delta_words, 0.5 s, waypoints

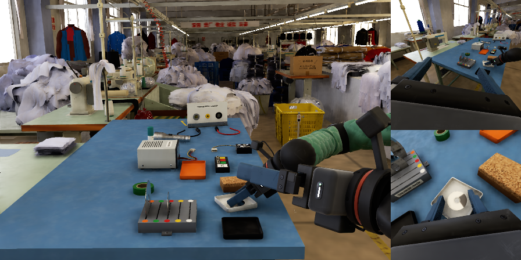R 105 411 995, -69 64 32, 42 0 91, 56. L 109 176 501, -59 7 80, 79 28 55, 110. Camera 432, 0 22 98, 100 2 0

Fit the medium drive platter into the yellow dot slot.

R up 9 close 2 L right 0 tipaway 0
